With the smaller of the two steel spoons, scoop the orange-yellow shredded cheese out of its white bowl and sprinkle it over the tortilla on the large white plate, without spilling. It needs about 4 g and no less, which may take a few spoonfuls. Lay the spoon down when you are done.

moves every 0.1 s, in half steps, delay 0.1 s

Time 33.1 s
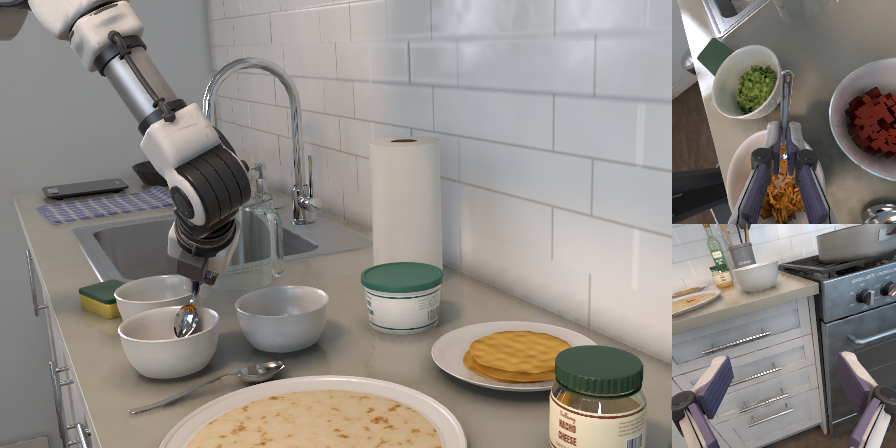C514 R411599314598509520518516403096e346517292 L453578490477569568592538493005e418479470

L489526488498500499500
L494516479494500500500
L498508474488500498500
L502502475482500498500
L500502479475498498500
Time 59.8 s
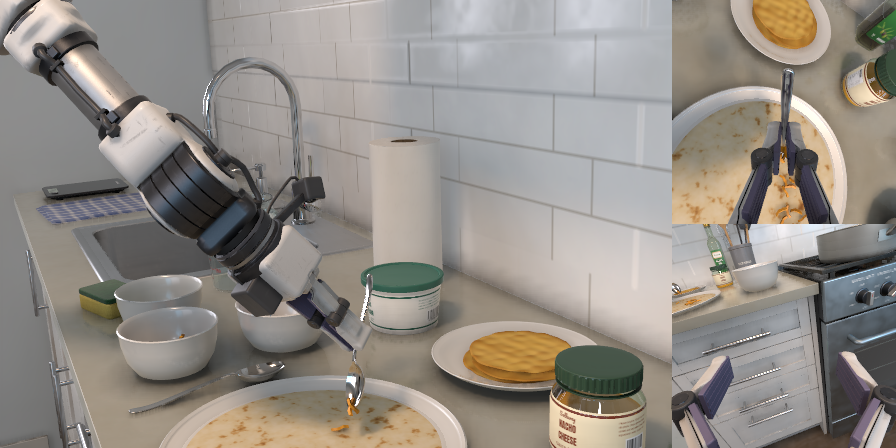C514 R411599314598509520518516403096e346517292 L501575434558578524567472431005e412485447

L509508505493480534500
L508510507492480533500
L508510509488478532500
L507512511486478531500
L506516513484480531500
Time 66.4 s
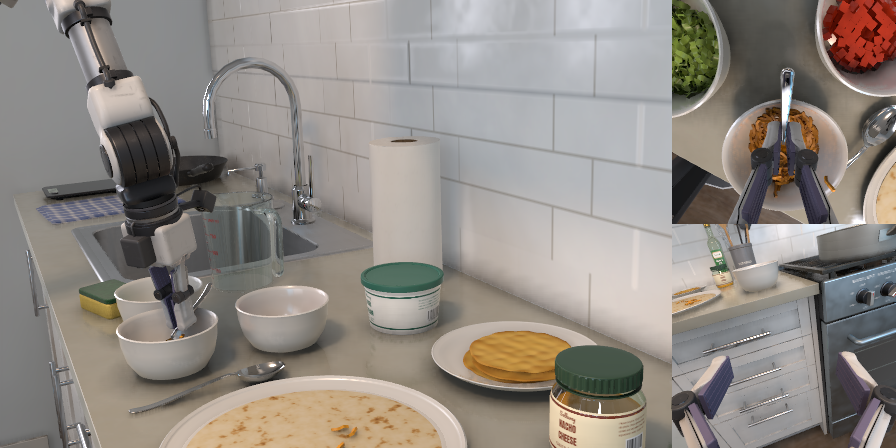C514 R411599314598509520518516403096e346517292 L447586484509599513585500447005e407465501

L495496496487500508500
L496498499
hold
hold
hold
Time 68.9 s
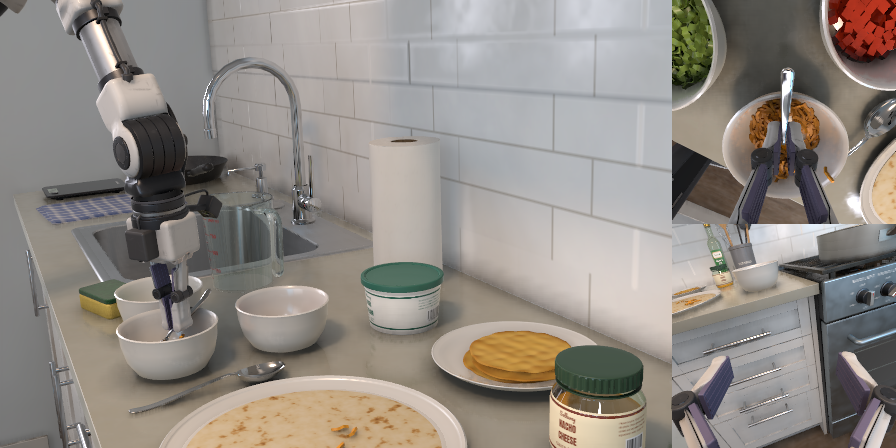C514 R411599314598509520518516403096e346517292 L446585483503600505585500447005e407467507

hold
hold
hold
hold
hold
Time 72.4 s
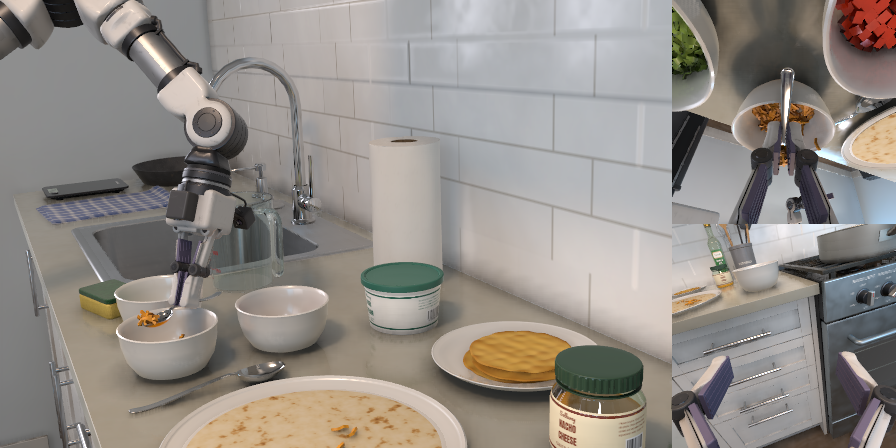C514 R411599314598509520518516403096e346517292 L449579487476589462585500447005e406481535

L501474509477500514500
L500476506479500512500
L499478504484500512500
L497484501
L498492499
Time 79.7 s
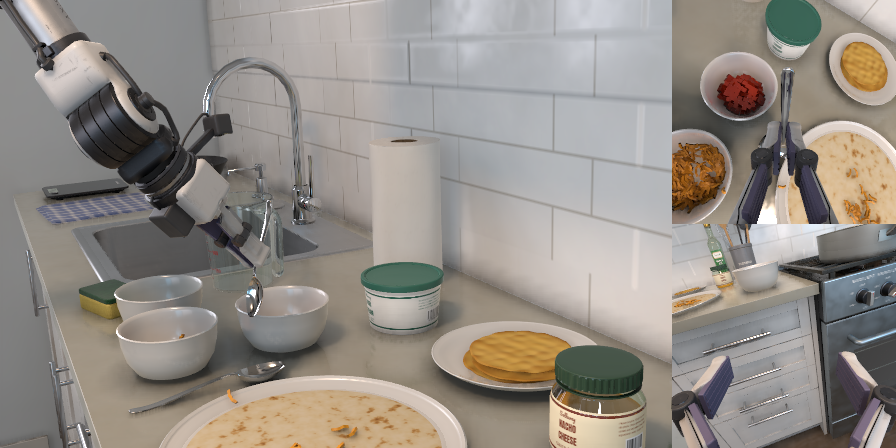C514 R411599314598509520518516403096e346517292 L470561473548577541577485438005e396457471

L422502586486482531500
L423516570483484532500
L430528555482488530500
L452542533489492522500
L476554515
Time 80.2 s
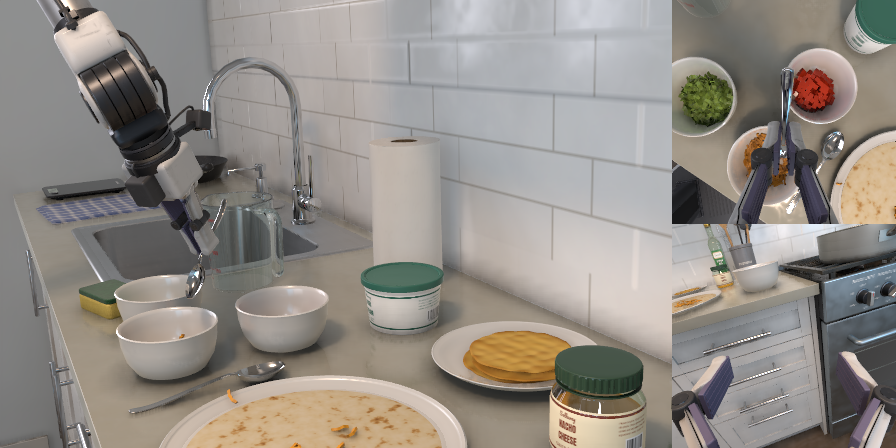C514 R411599314598509520518516403096e346517292 L452564490523591534586498448005e396455498

L493560502
L499562497
L495558496
L491550495498500499500
L487536489
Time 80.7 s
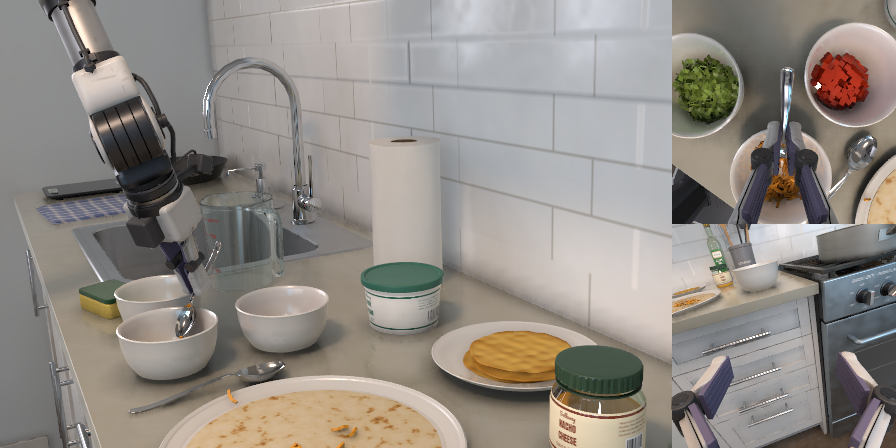C514 R411599314598509520518516403096e346517292 L451579490520592535586500450005e405463495

L487522483495500503500
L486512479488500505500
L486508479482500509500
L488508484477500512500
L491510489474500515500
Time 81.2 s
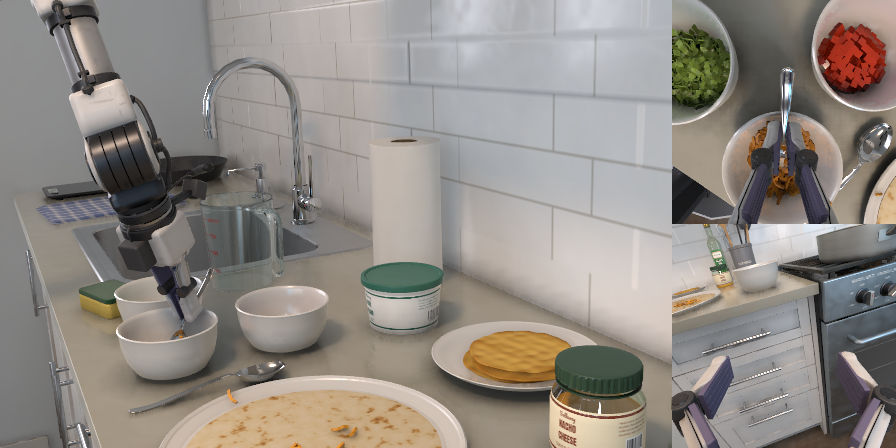C514 R411599314598509520518516403096e346517292 L448584486517594529586500450005e407464493

L492510491474500515500
L492506491474500515500
L492500491477500514500
L492496493477500514500
L493492496475500513500
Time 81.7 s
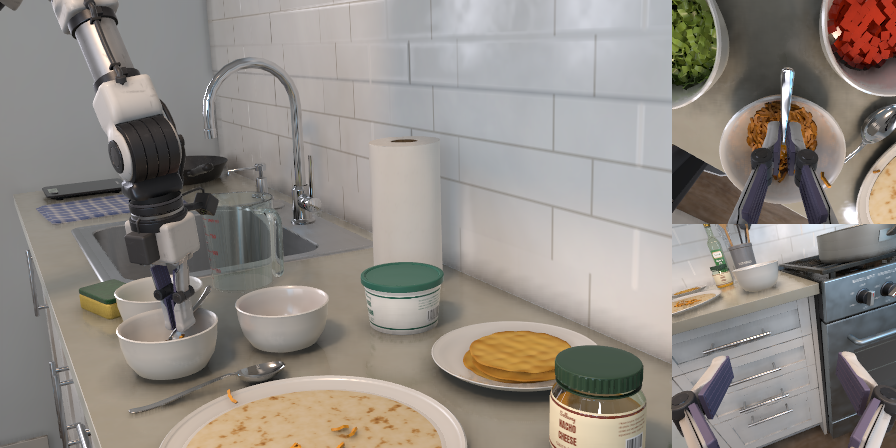C514 R411599314598509520518516403096e346517292 L447585483504600507586500450005e407467507

L496490499474500515500
L499490504474500515500
L498490506477500514500
L500490506479500512500
L503490509482500511500
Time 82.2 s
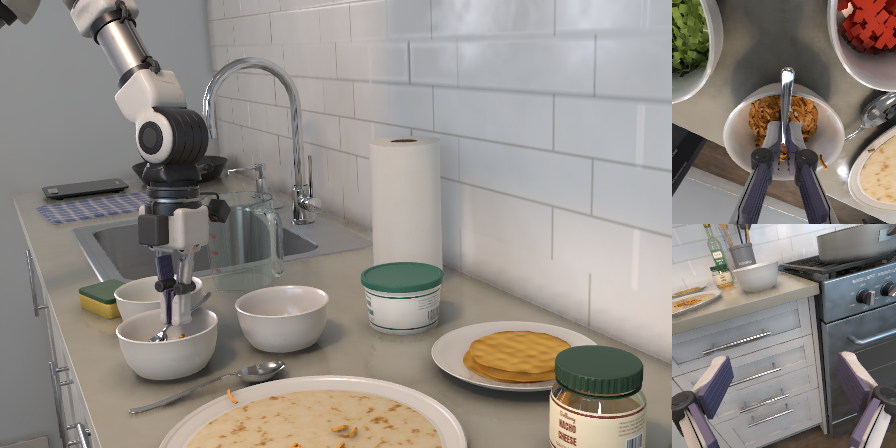C514 R411599314598509520518516403096e346517292 L446583483492599486586500450005e406472522

L504490514484500510500
L505490516482500509500
L507488517480500510500
L506484514479500512500
L505482512479500514500
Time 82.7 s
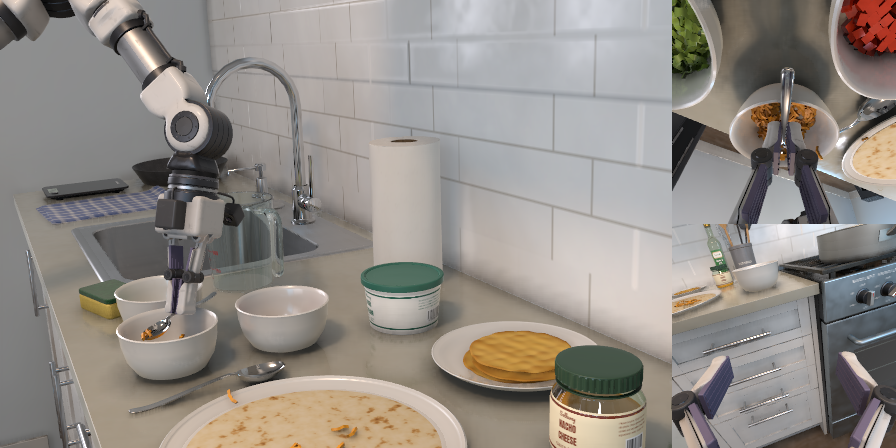C514 R411599314598509520518516403096e346517292 L448581486483594470586499449005e406478533

L503478509477500514500
L503476509475500513500
L501474509477500514500
L500476506479500514500
L497478501482500511500
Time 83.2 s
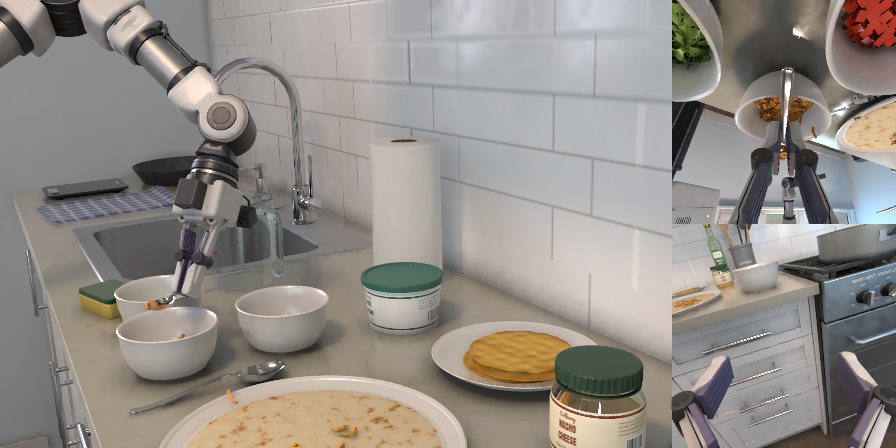C514 R411599314598509520518516403096e346517292 L449576488474585454586499450005e405483539

L498486499489500507500
hold
hold
hold
hold
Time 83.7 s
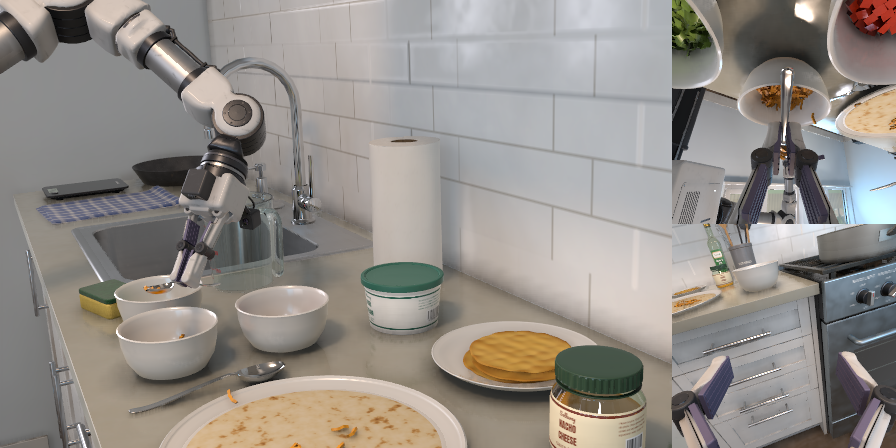C514 R411599314598509520518516403096e346517292 L450573488469579447586500450005e406485540

hold
hold
hold
L499494504508500494500
L499492508518500489500
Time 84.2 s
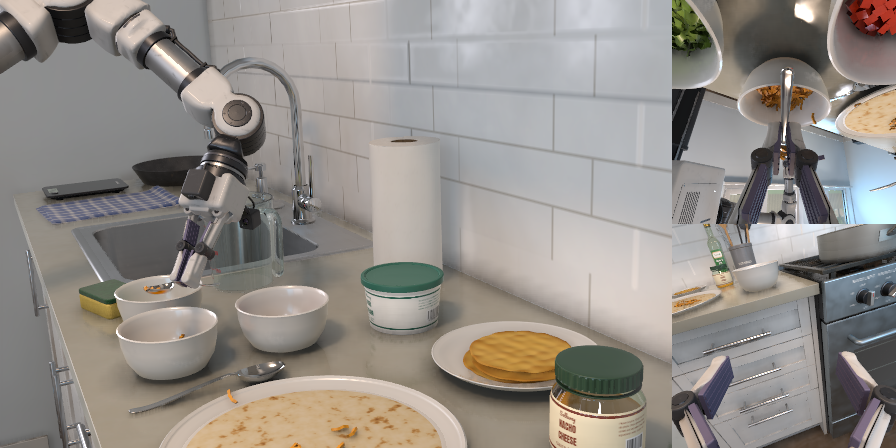C514 R411599314598509520518516403096e346517292 L450573488469579448586500450005e405484540

L499490510528502484500
L499488510533502481500
L501486511534502479500
L501488511535502477500
L499488508535502477500
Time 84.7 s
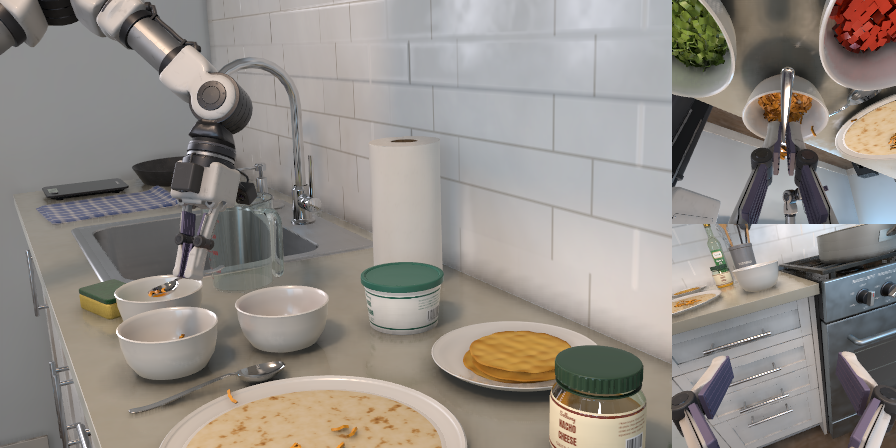C514 R411599314598509520518516403096e346517292 L450571491482593469586500449005e401476536

L498490506534500479500
L498490506534500479500
L496492505534502479500
L494492504535502477500
L495494503535502477500
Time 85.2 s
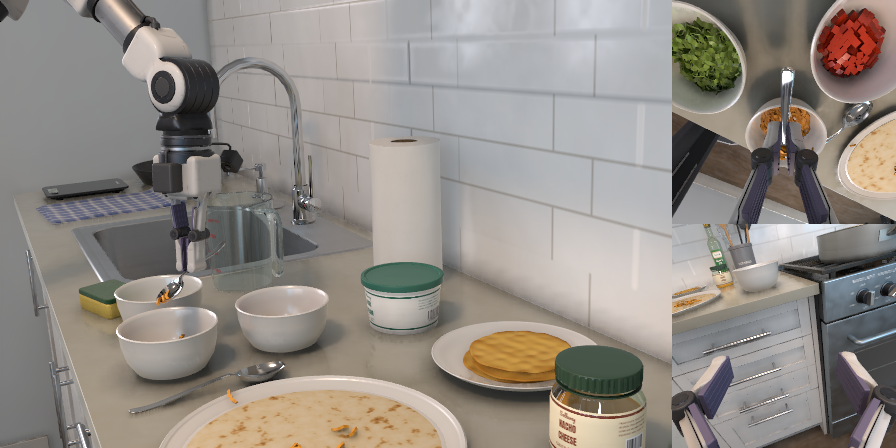C514 R411599314598509519518516403096e346517292 L451569492499600498585500447005e398465525

L494496500534502479500
L494500500534502479500
L491502501534500479500
L490504499535500477500
L489508496535500477500
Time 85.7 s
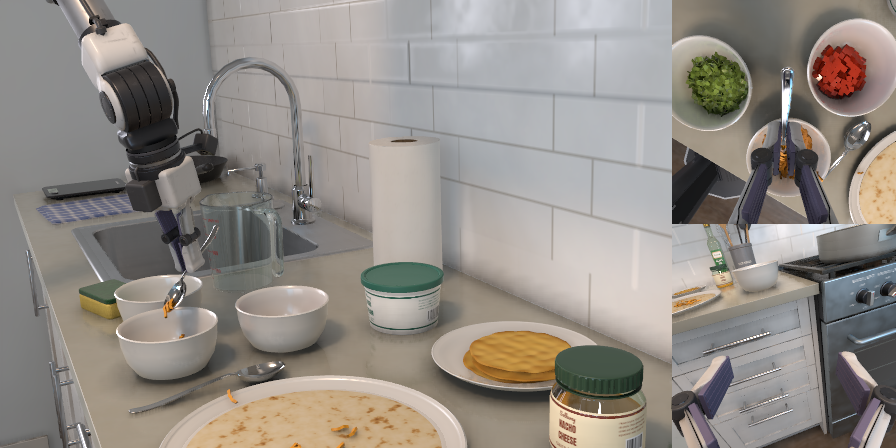C514 R411599314598509519518516403096e346517292 L450569492516596525584500446005e397459509

L489512494534500479500
L489518494534500479500
L489526494529500480500
L489536494519500487500
L492540498
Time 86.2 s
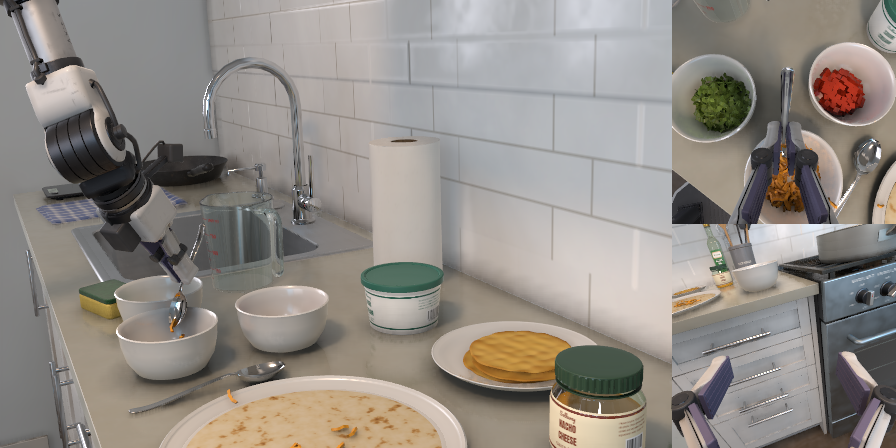C514 R411599314598509519518516403096e346517292 L447574490533579552584500446005e401460475

L492536498497500501500
L491528495492500504500
L488516492487500506500
L488510492479500512500
L492508493474500515500
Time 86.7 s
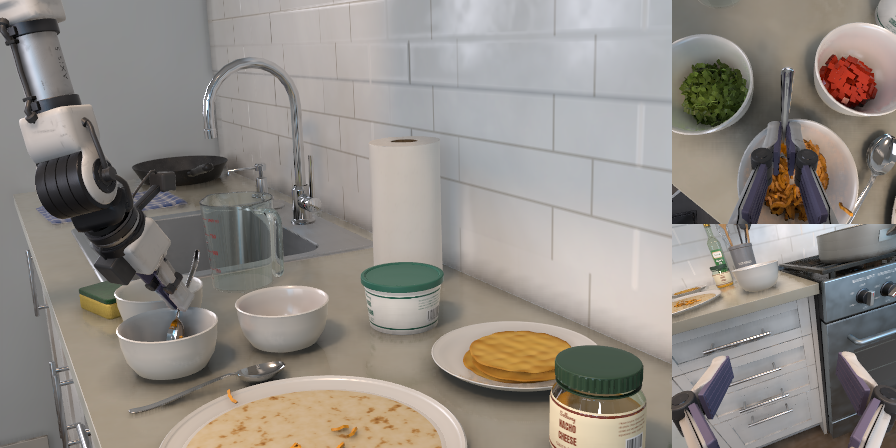C514 R411599314598509520518516403096e346517292 L445581488531581549584500446005e404462476

L496508494472500516500
L497510495471500518500
L500510494471500518500
L502510492471500518500
L503510490474500517500
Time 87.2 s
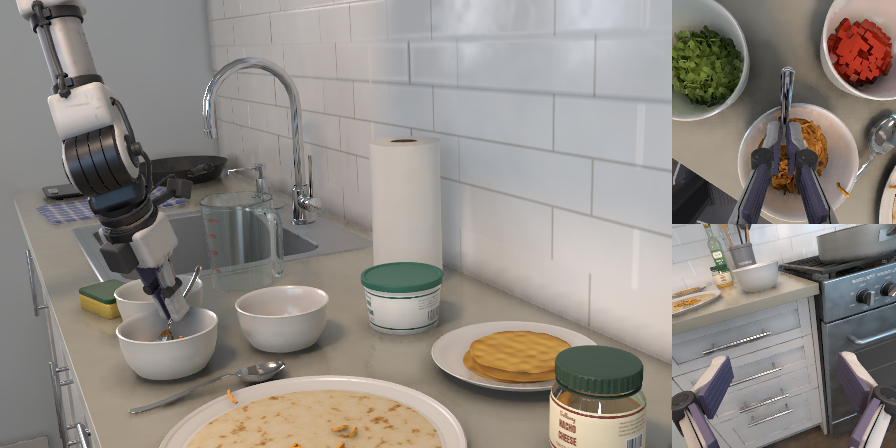C514 R411599314598509520518516403096e346517292 L445583486519593530584500446005e405462491

L501508490477500514500
L501506490482500511500
L501502490484500510500
L501500490487500508500
L499498491487500506500
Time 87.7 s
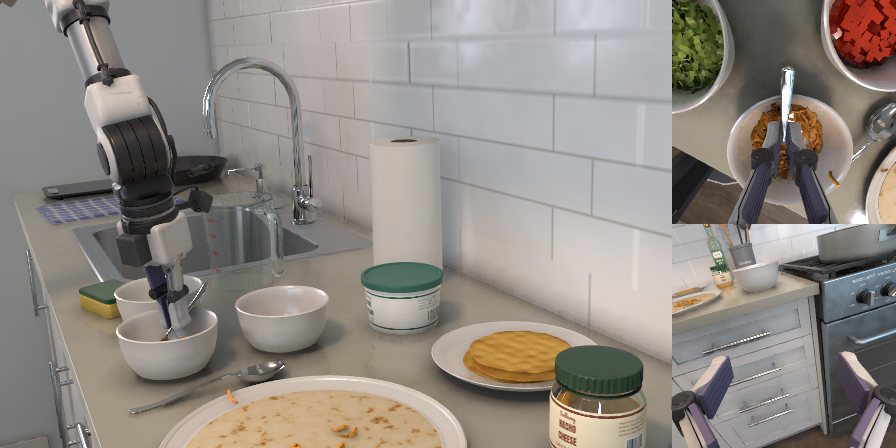C514 R411599314598509520518516403096e346517292 L446585483507599512584500446005e407465504

L498498493487500506500
L499496496487500506500
L499494497487500508500
L498494499487500508500
L498494499487500508500
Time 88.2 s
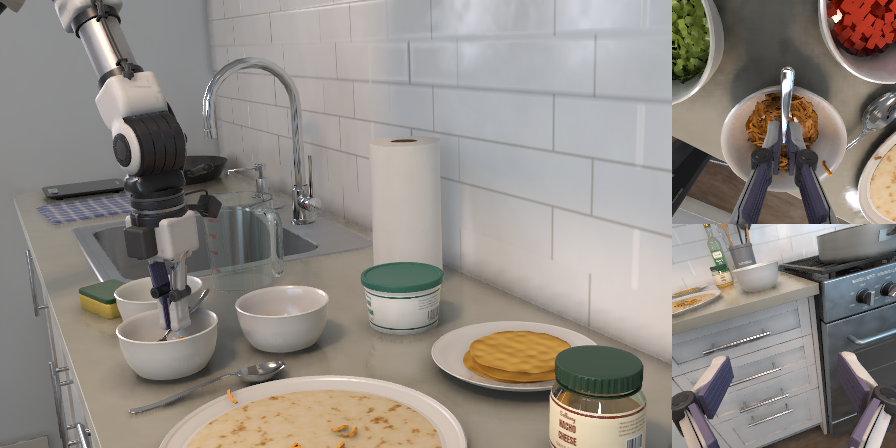C514 R411599314598509520518516403096e346517292 L446585481501600501584500446005e407467510

L499494502485500508500
L499494502484500510500
L499494504486500510500
L499492504486500510500
L498492506484500510500
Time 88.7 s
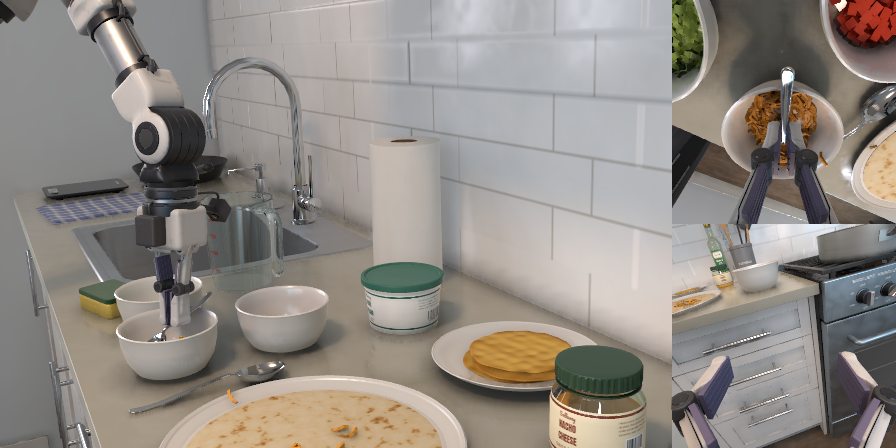C514 R411599314598509520518516403096e346517292 L446583482493599489584500446005e407470518

L500492506484500510500
L503492509485500508500
L505492512487500508500
L506490514487500508500
L506490514487500508500
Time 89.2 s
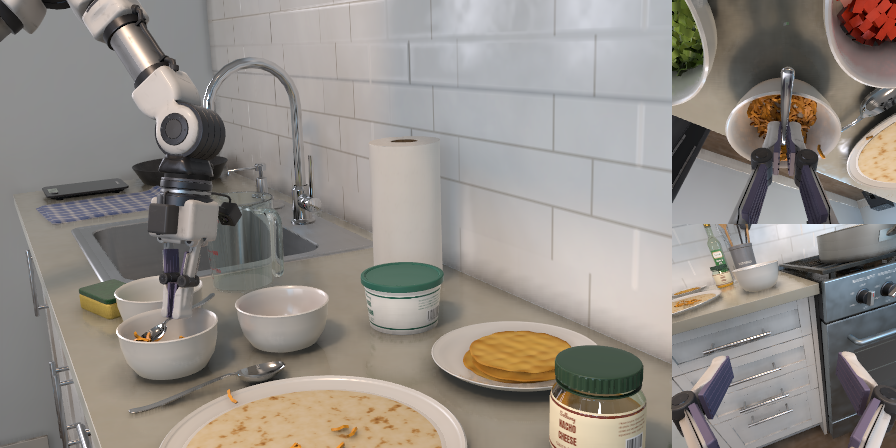C514 R411599314598509520518516403096e346517292 L447582483486596477584500446005e407474526

L505488512485500508500
L503486509484500510500
L503482509482500511500
L503482509481500513500
L503480509479500514500
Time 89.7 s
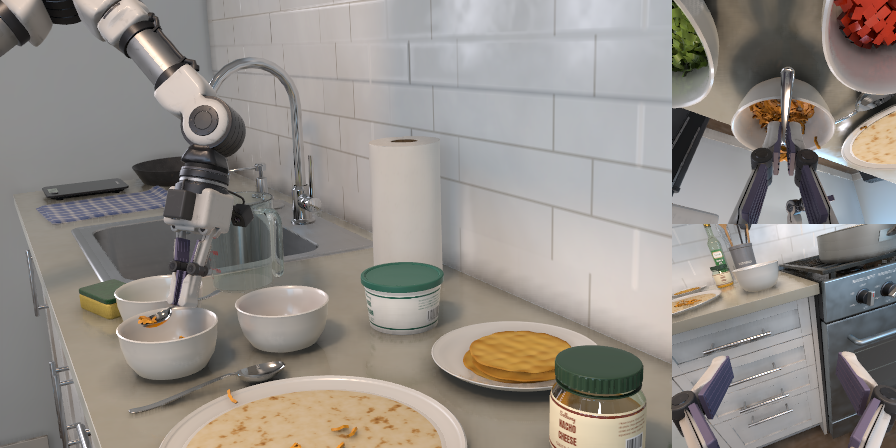C514 R411599314598509520518516403096e346517292 L449578486477590463585499447005e406480535

L501476509478500516500
L500476506479500514500
L499478504482500511500
L497486501487500506500
hold
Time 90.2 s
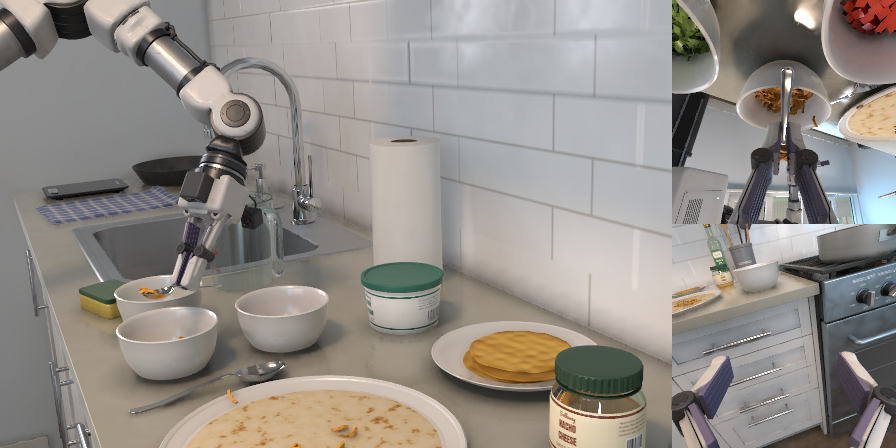C514 R411599314598509520518516403096e346517292 L450573488468580449585500447005e407484539

hold
L498498499
hold
hold
L504498495499492502500
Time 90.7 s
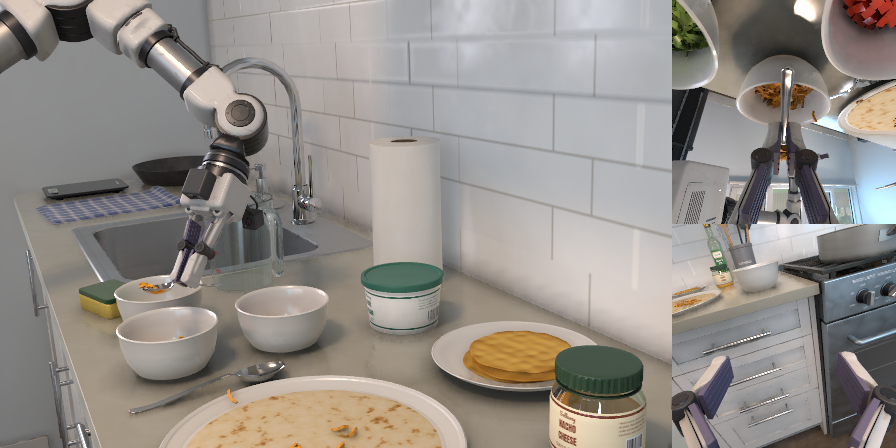C514 R411599314598509520518516403096e346517292 L450573487467579448585500447005e407484539

L512498489499482502500
L521500481497472501500
L526500477498466499500
L528500473498460499500
L528498471498460499500
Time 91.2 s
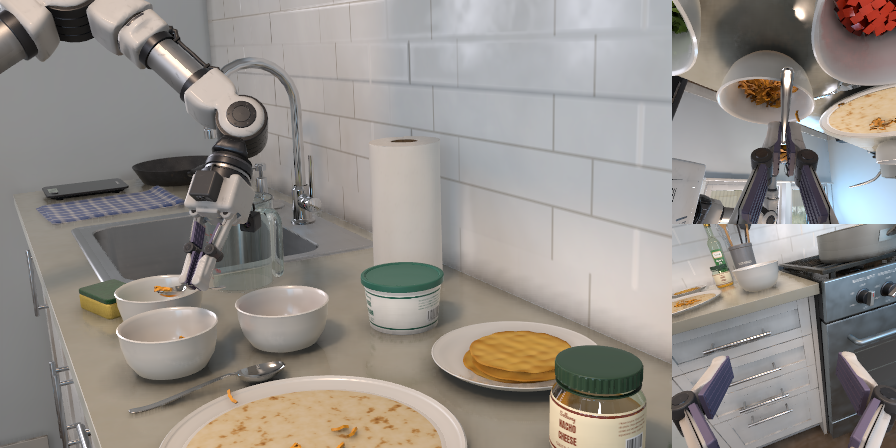C514 R411599314598509520518516403096e346517292 L455573483477578442593501464005e407484538

L529498469498460499500
L529498467498458499500
L527500467499458497500
L524502466501460498500
L522508465501460498500
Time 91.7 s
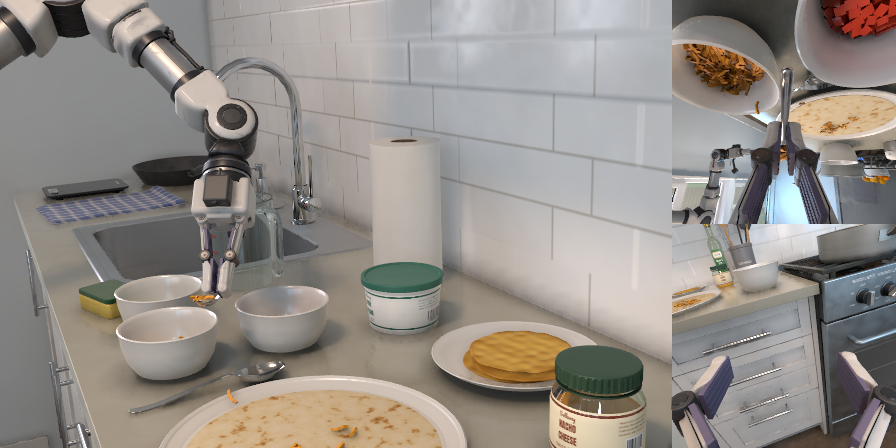C514 R411599314598509519518516403096e346517292 L462574475498578437600501498005e407482535

L522516465501460498500
L522526463501460498500
L525532462501462498500
L529534461506472500500
L532534464513484500500
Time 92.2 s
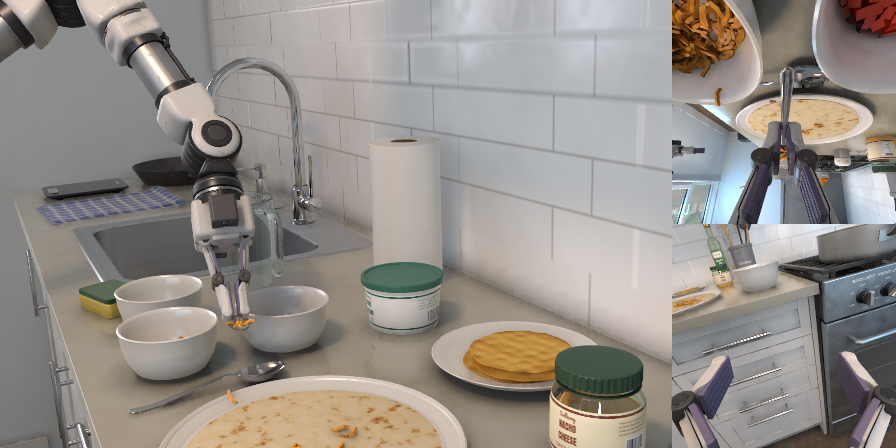C514 R411599314598509519518516403096e346517292 L469580466518579441595500530005e412479523

L530522472521500498500
L525506481528512496500
L521494488533520496500
L518490489533520494500
L516490488533520494500
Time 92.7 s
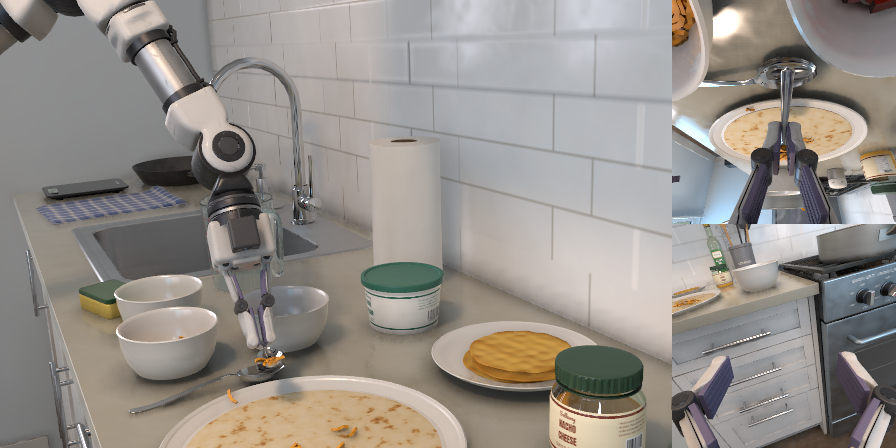C514 R411599314598509519518516403096e346517292 L476583460517589458597493524005e417476502

L517490487534520492500
L518490483534520492500
L519488481533520489500
L517488480533520489500
L517488478531520487500
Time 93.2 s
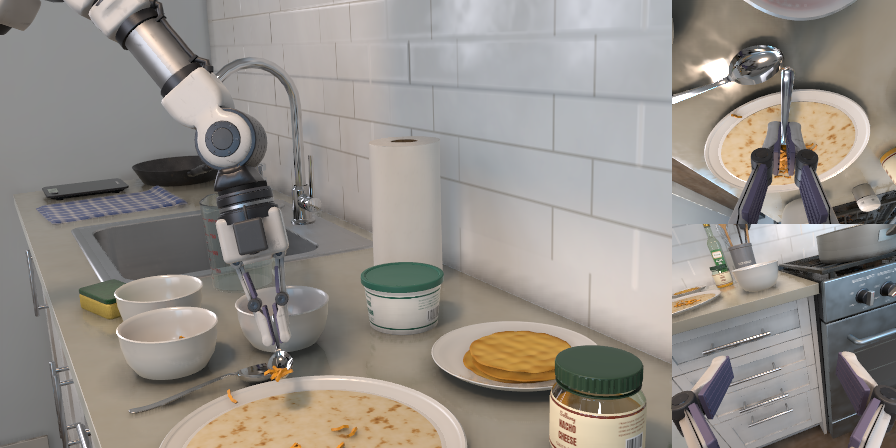C514 R411599314598509519518516403096e346517292 L481581456518597482598482503005e416474483

L516488478531520487500
L514488477532520485500
L512488476530520484500
L510490474531520483500
L510490474531520483500
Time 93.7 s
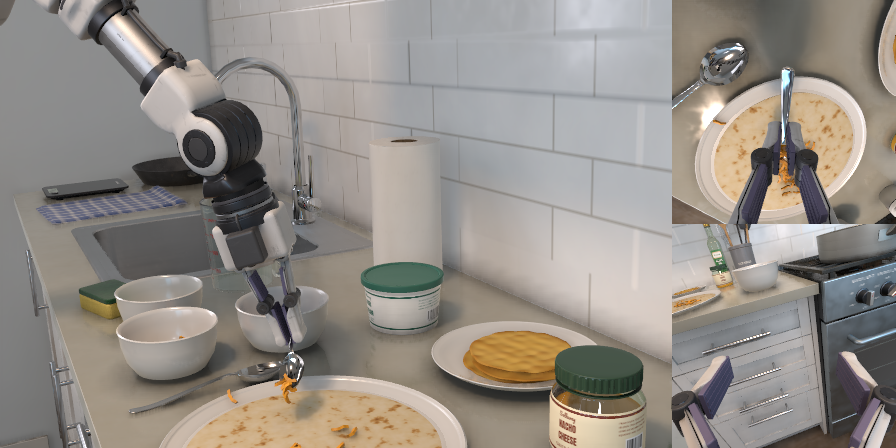C514 R411599314598509519518516403096e346517292 L485578449529596504594473480005e412474466

L509490473529520482500
L508490475528520479500
L506490475528520478500
L504492474526520477500
L505492472524518476500
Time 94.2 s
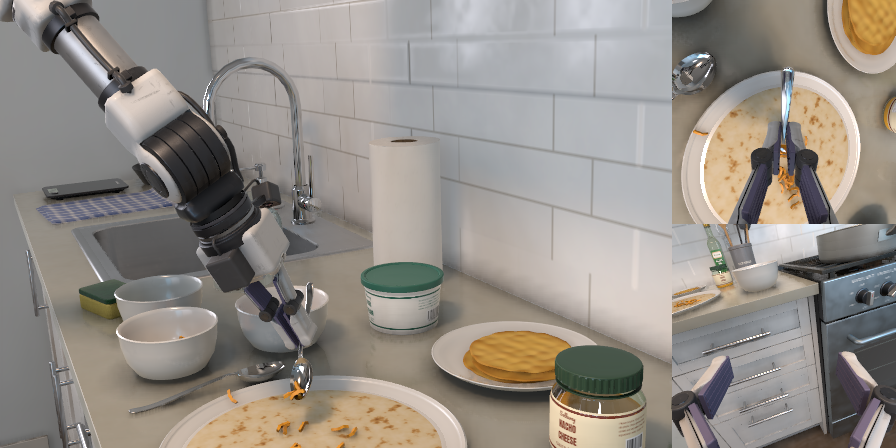C514 R411599314598509519518516403096e346517292 L487576442546586521583465457005e407476451

L504494474524518476500
L502494473524518476500
L501494477520518477500
L500496481515516480500
L499498491508510488500
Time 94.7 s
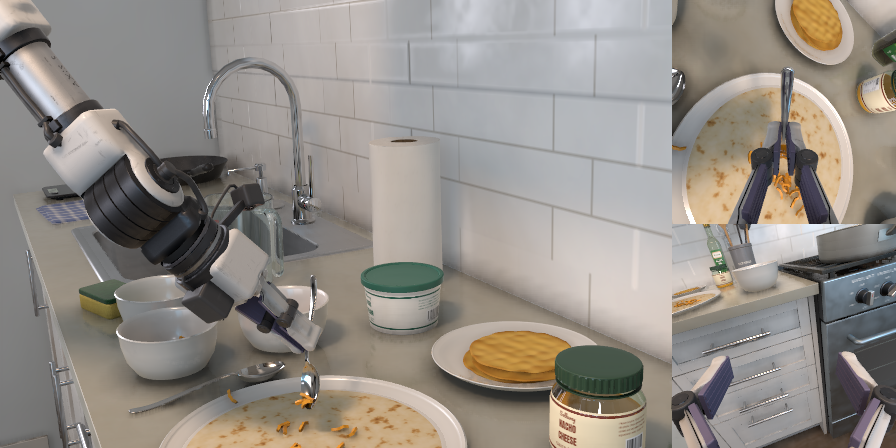C514 R411599314598509520518516403096e346517292 L488575435566570527568461438005e401479439

L499498497
L499498504501500498500
L499498504
hold
hold
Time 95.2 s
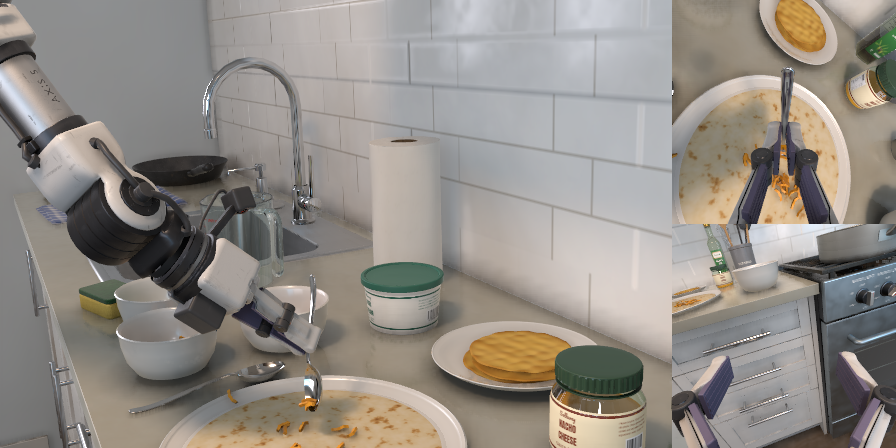C514 R411599314598509520518516403096e346517292 L488575434569567527564460435005e401479438

L498512506
L498526506
L500534506
L503530505
L508518507
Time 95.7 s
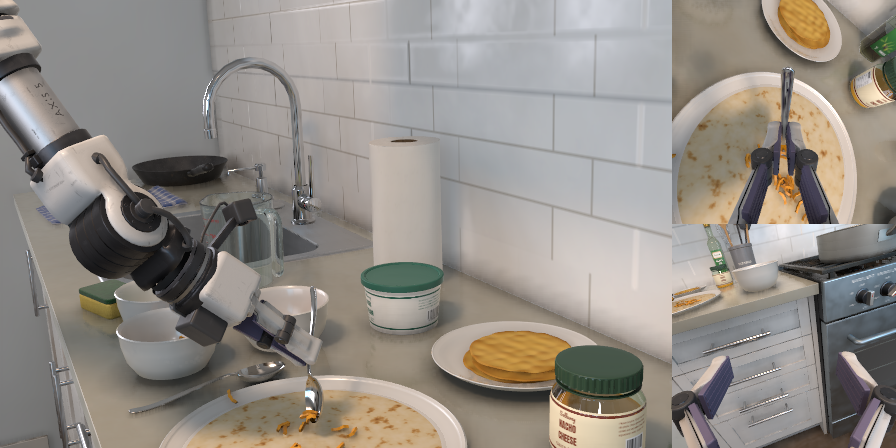C514 R411599314598509520518516403096e346517292 L488580435569567528565460435005e404483438

L515506507
L517498507
L518496508
L518488508
L517480507
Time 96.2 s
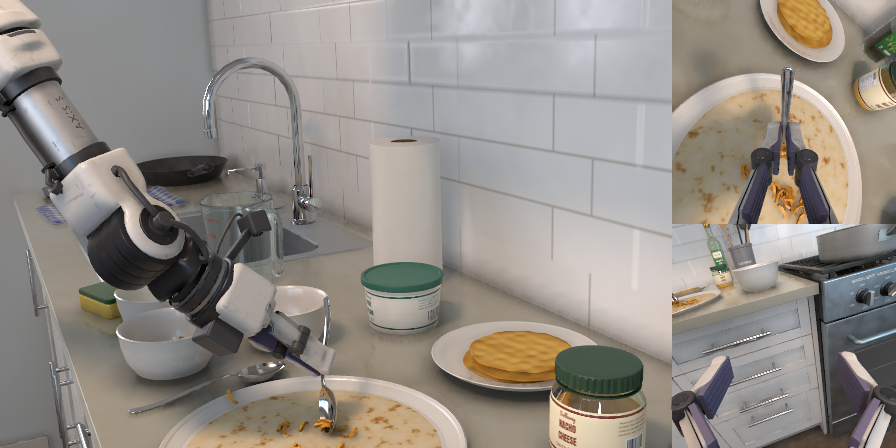C514 R411599314598509520518516403096e346517292 L492581436569567527565460435005e407484441

L511472506
L504470506
L501478504
hold
hold
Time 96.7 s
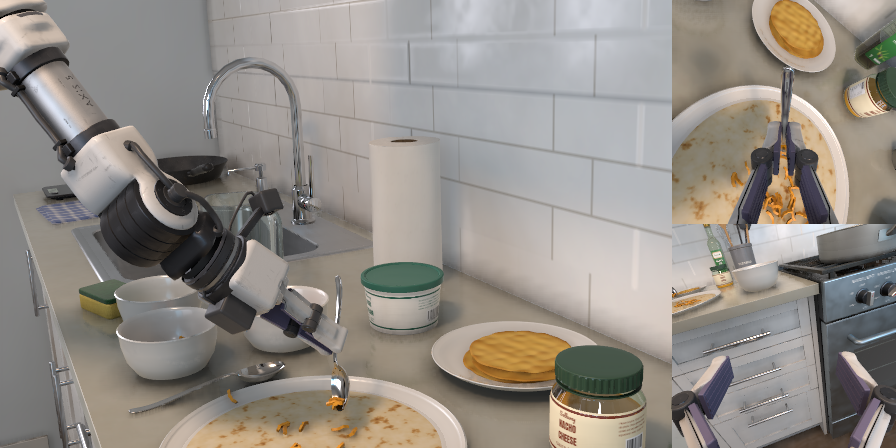C514 R411599314598509520518516403096e346517292 L495576436569567527564460435005e406482442

hold
hold
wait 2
L498500506
L498500506
hold
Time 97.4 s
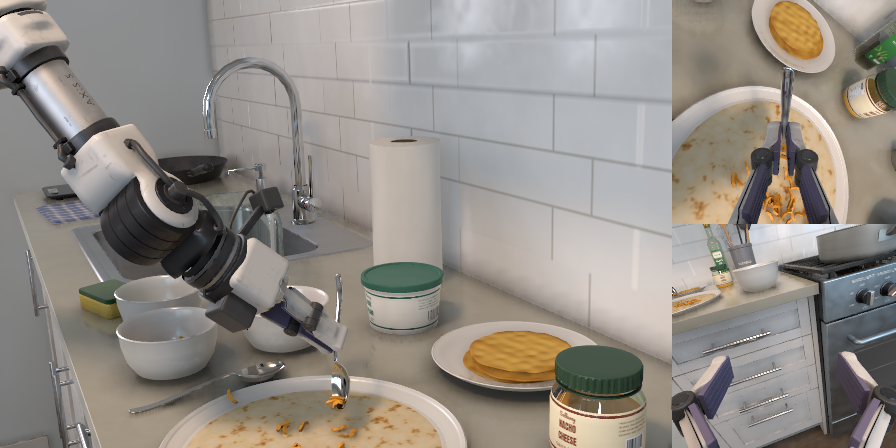C514 R411599314598509520518516403096e346517292 L495576437569567527564460435005e407482442

hold
L500496500508502496500
L504494499515506492500
L507492498524508491500
L508492496527510488500
L508492494530510484500
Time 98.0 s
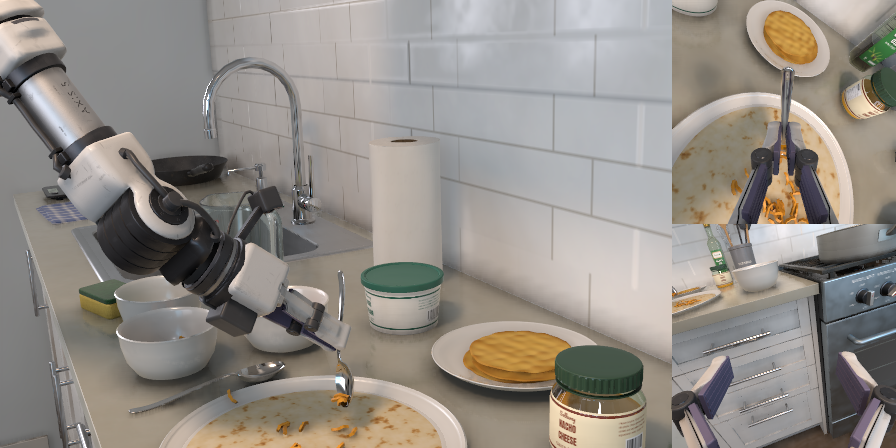C514 R411599314598509520518516403096e346517292 L496575436573562531561464429005e406484440

L508492494531510483500
L506494494533510483500
L506494496530510484500
L503498497528508486500
L503498497521504488500
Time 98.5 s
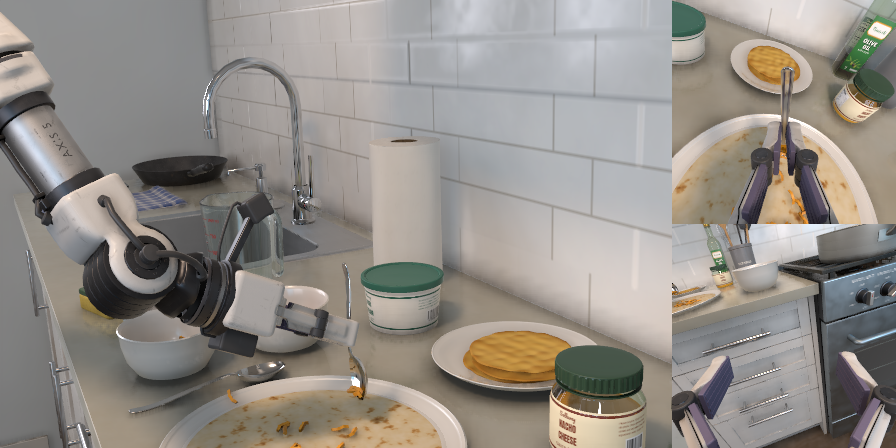C514 R411599314598509520518516403096e346517292 L498574434583540538549478416005e406492434

L501500498513502492500
hold
L499498504
hold
hold
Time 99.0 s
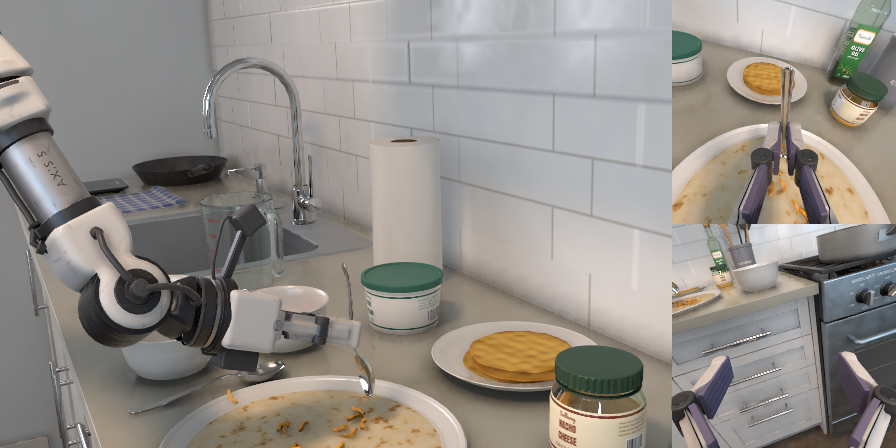C514 R411599314598509520518516403096e346517292 L499574433585533540547483413005e407494433

hold
hold
hold
hold
hold
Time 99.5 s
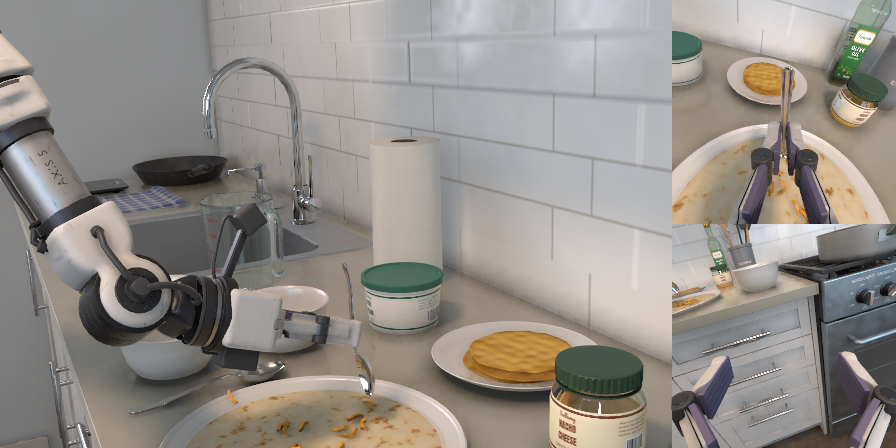C514 R411599314598509520518516403096e346517292 L499574433585533540547483414005e407494433

hold
hold
L501488509494494500500
L507476517489488501500
L510470526481480500500
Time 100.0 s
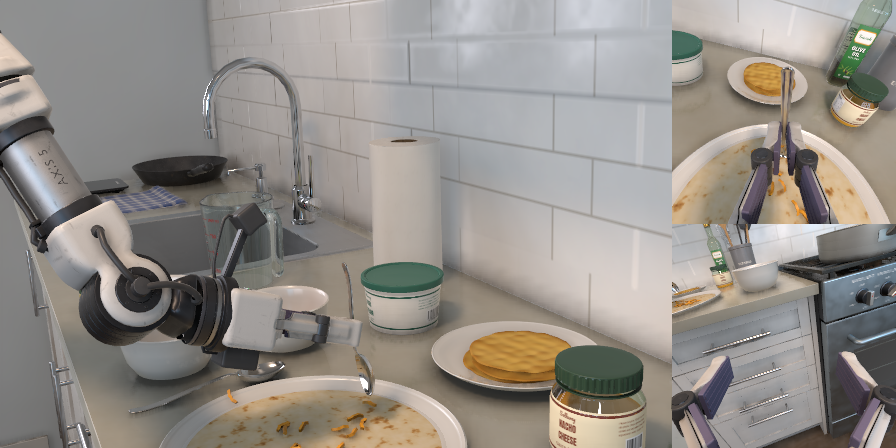C514 R411599314598509520518516403096e346517292 L499572434584534541549481415005e407492434

L514472534476476503500
L516476536472472504500
L516482536471472505500
L514488534469474505500
L514490534469474505500
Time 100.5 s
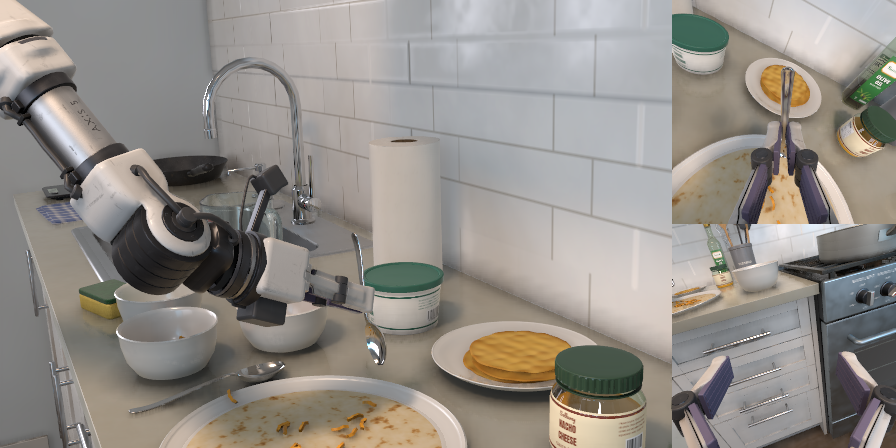C514 R411599314598509520518516403096e346517292 L503567441575545549565468431005e409489439

L513492531467474506500
L514494530467476506500
L514496530467478506500
L512500527467480506500
L513500525466480508500
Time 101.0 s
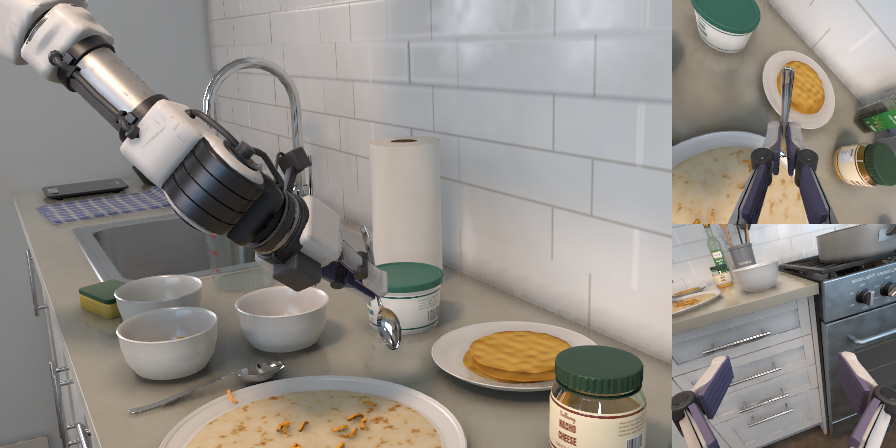C514 R411599314598509520518516403096e346517292 L507566448560564548580455460005e415486450

L511502525464480507500
L511504525464480507500
L509504524465480505500
L509504524465480505500
L507506523464482507500
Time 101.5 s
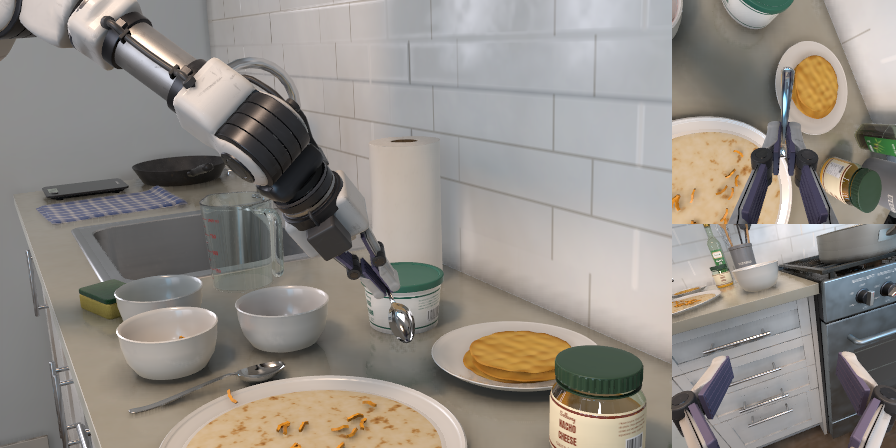C514 R411599314598509520518516403096e346517292 L510567453549579537587453486005e418486458

L507506523464482507500
L505508523464482507500
L505510523465482505500
L503510522462482507500
L502512521462482507500
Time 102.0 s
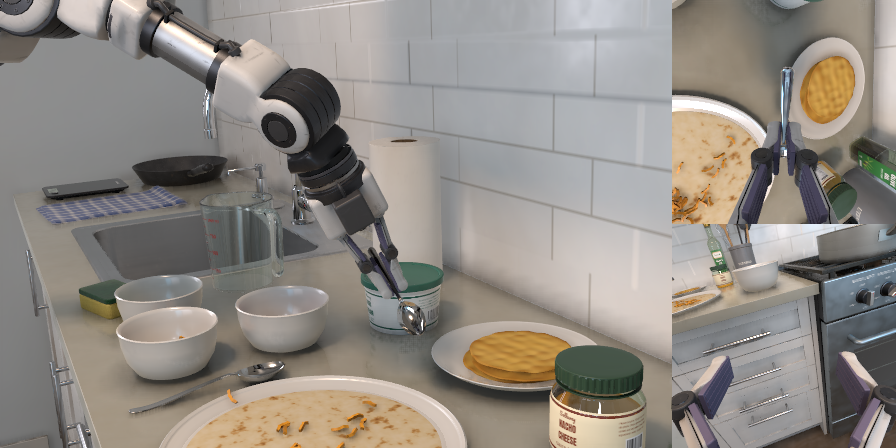C514 R411599314598509520518516403096e346517292 L512569459539591516590459517005e423486472

L499512523464482507500
L497514522464482507500
L495514522464482507500
L493516521464482507500
L493518523464482507500
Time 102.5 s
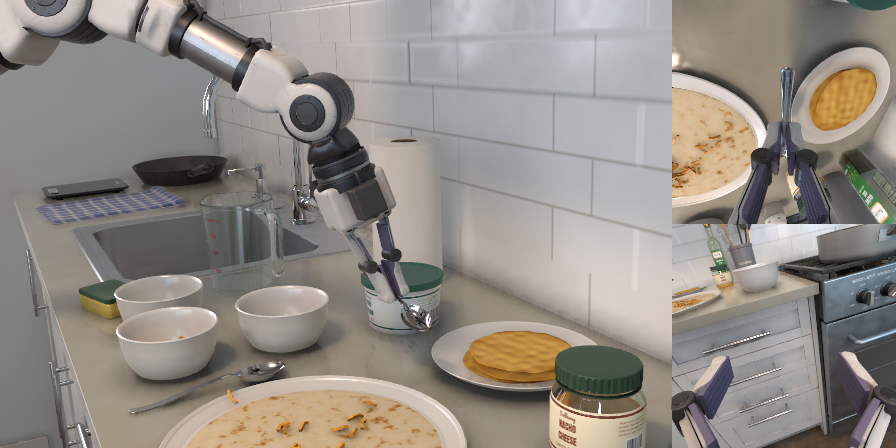C514 R411599314598509520518516403096e346517292 L512573463532595492587474542005e425488484

L493520523464480507500
L490524524466480508507
L488532524468480509500
L489540522472482510500
L491552514481488507500
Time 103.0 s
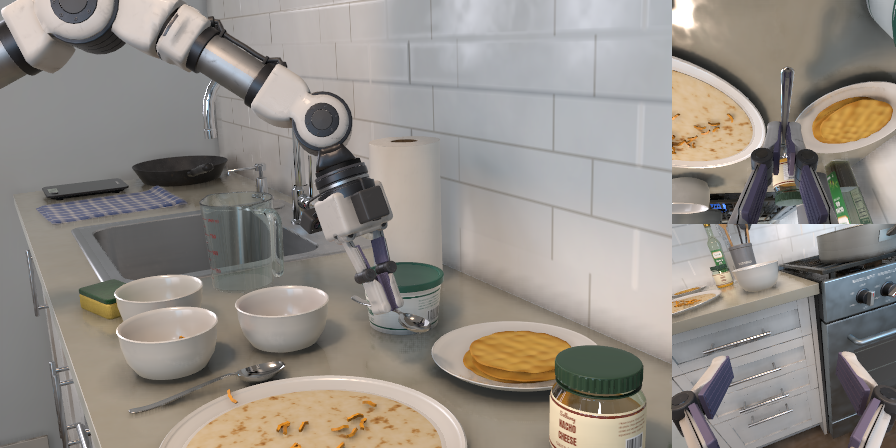C514 R411599314598509520518516403096e346517292 L511579468528592472580493559005e427491494

L494562506
L496558501
L497544501
L496528501
L496520501
